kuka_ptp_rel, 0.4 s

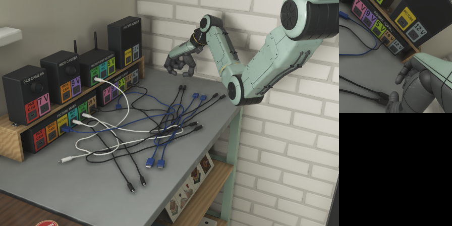R joints 47 36 81 22 -86 -47, 606 -442 58, 0 -15 -99, 100 4 0, 11, tips 23 35 129, 23 78 131, 8 52 90, -14 49 80. Torso joints 581. Base. Camera -47 1004 707, 39 -80 -46, -90 -45 2

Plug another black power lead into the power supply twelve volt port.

PTP_REL {A1 1.16, A2 1.08, A3 -3.27, A4 4.29, A5 -0.62, A6 -12.59}
GRIP(10.5)
